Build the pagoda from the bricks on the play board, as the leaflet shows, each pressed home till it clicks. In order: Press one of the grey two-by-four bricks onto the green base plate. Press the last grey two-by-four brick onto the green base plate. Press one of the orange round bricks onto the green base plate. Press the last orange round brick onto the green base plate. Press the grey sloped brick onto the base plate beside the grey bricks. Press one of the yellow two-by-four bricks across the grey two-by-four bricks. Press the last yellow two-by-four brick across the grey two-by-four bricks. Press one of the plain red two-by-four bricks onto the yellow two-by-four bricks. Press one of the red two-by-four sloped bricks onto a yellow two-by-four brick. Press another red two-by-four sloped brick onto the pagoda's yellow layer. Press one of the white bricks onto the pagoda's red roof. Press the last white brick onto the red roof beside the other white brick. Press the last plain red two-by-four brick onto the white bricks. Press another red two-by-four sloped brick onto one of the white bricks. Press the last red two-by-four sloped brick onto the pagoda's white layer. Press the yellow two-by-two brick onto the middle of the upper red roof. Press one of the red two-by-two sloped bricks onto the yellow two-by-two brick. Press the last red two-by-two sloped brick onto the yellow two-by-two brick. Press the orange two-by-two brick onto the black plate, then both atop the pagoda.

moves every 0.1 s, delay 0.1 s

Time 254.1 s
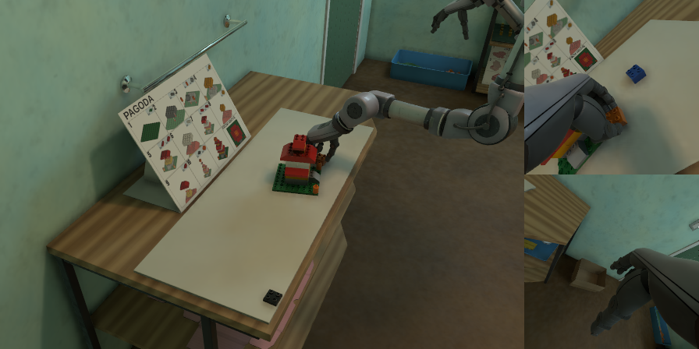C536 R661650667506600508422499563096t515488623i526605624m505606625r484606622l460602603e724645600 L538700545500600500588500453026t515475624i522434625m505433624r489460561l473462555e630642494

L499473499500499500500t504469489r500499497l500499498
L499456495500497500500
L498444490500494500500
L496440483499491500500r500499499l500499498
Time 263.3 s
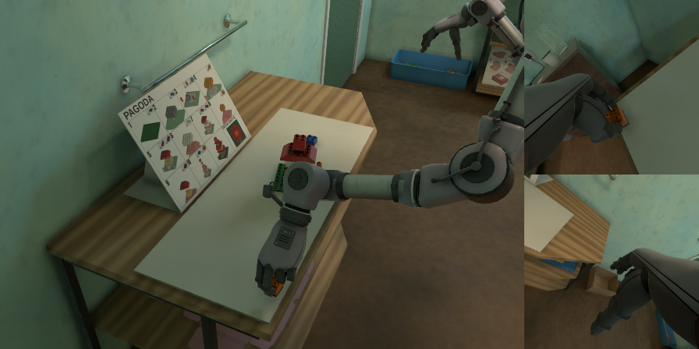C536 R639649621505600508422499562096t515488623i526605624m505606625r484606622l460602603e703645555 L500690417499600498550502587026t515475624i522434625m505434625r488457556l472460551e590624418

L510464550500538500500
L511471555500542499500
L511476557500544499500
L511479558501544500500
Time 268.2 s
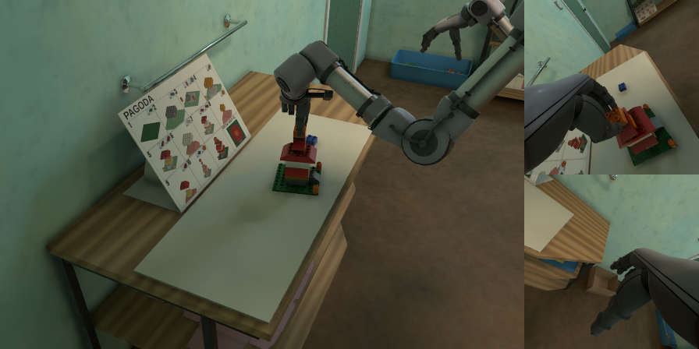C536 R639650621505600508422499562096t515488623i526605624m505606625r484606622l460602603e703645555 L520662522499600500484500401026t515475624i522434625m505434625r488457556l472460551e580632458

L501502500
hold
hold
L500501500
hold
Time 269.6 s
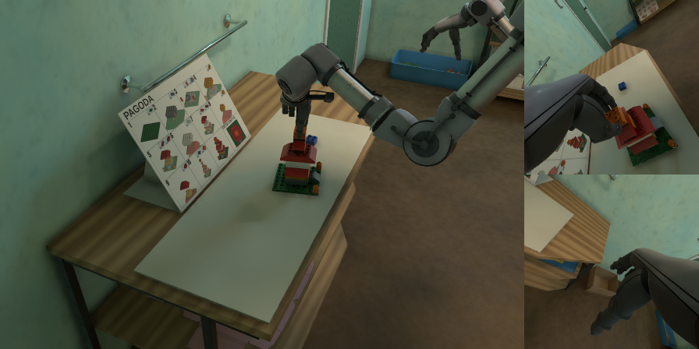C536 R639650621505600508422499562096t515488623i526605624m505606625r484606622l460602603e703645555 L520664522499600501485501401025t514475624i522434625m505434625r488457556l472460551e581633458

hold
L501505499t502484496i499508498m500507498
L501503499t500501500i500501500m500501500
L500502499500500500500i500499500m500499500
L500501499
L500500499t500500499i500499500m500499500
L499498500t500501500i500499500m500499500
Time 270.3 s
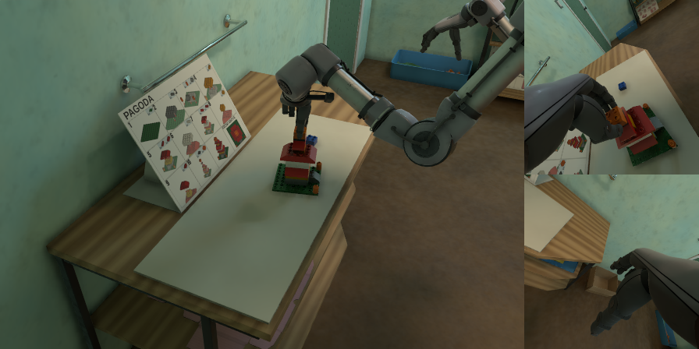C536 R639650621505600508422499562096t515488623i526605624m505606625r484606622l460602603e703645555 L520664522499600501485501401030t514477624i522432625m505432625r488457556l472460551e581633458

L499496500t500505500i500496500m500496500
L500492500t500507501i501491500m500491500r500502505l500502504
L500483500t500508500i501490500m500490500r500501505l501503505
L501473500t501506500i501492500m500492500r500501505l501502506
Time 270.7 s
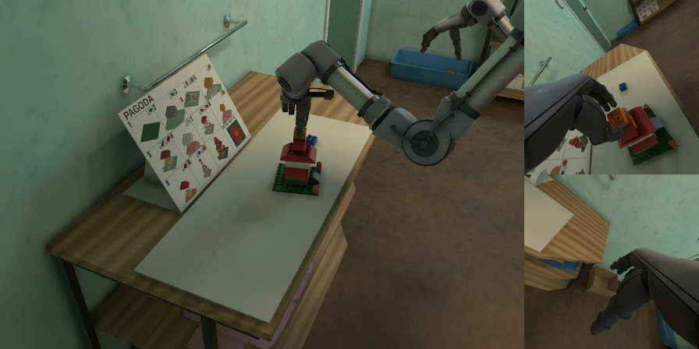C536 R639650621505600508422499562096t515488623i526605624m505606625r484606622l460602603e703645555 L520661522499600501485500401042t514482624i523426625m505425625r488458558l473461553e581632458

L507459496r500501505l500501504
L516452491m500499500r500501505l500500503
L525458485r500501504
L530471482
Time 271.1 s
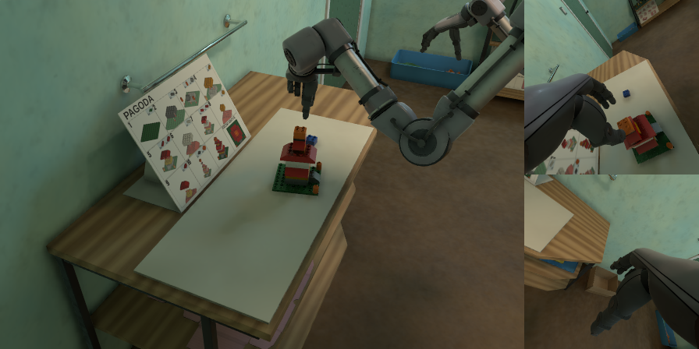C536 R639650621505600508422499562096t515488623i526605624m505606625r484606622l460602603e703645555 L524644520498600501485500401052t515487624i523420625m505420625r489459565l473462559e577630454

L528483483
L523489487
L513494493
hold
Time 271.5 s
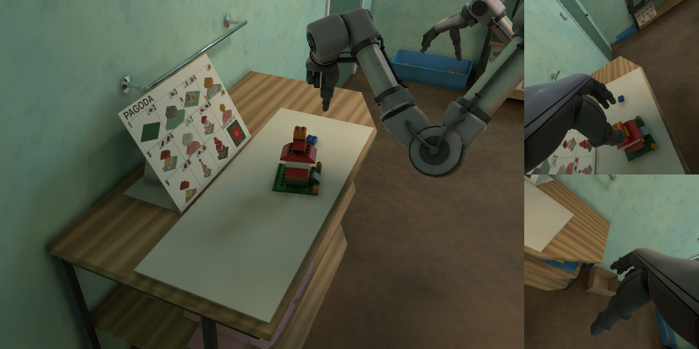C536 R639650621505600508422499562096t515488623i526605624m505606625r484606622l460602603e703645555 L535637514498600500485500401052t515487624i523420625m505420625r489460566l473462559e578627439

hold
hold
hold
hold
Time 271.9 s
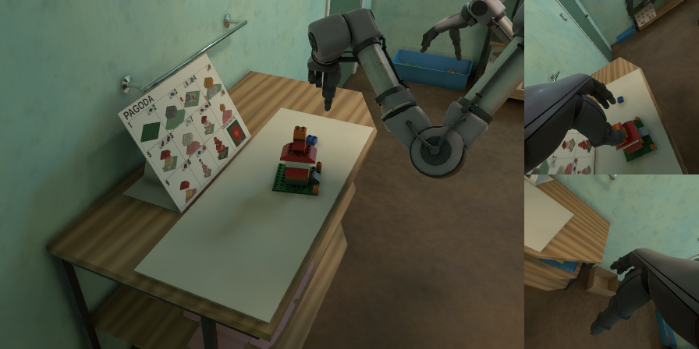C536 R639650621505600508422499562096t515488623i526605624m505606625r484606622l460602603e703645555 L535637514499600501485500401052t515487624i523420625m505420625r489460566l473462559e578626437

hold
hold
hold
hold
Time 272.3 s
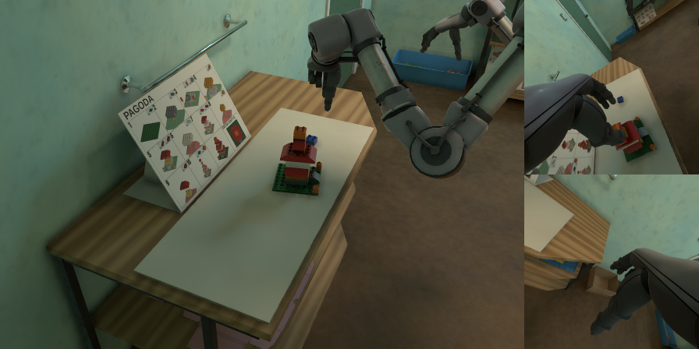C536 R639650621505600508422499562096t515488623i526605624m505606625r484606622l460602603e703645555 L535637514499600501485500401052t515487624i523420625m505420625r489460566l473462559e578626437

hold
hold
hold
hold
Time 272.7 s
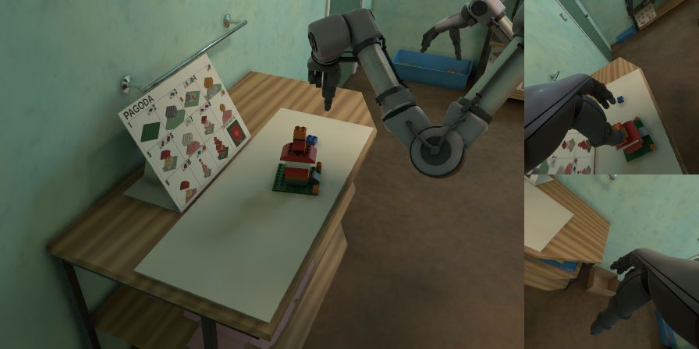C536 R639650621505600508422499562096t515488623i526605624m505606625r484606622l460602603e703645555 L535637514499600501485500401052t515487624i523420625m505420625r489460566l473462559e578626437

done
